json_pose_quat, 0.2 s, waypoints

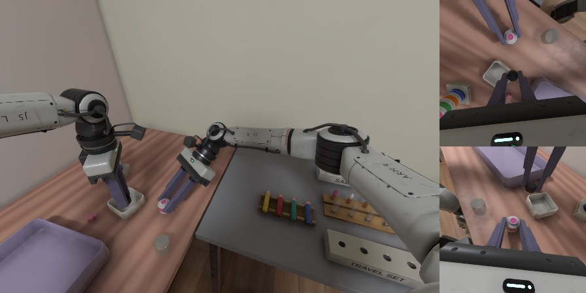R 540 -48 36, -13 75 -65, 99 16 -1, 35. L 559 52 90, 0 1 -100, -99 13 0, 27. Base. Camera 150 -38 483, 74 -36 -56, -43 -90 0
{"right": {"position": [0.540, -0.048, 0.036], "rotation": [0.320, -0.589, -0.692, -0.269], "gripper": 0.035}, "left": {"position": [0.559, 0.052, 0.090], "rotation": [0.001, -0.661, 0.751, 0.004], "gripper": 0.027}, "base": [0.000, 0.000, 0.000]}

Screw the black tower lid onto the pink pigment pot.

{"right": {"position": [0.538, -0.047, 0.028], "rotation": [0.320, -0.589, -0.692, -0.268], "gripper": 0.025}, "left": {"position": [0.556, -0.001, 0.088], "rotation": [0.003, -0.735, 0.678, 0.001], "gripper": 0.018}}
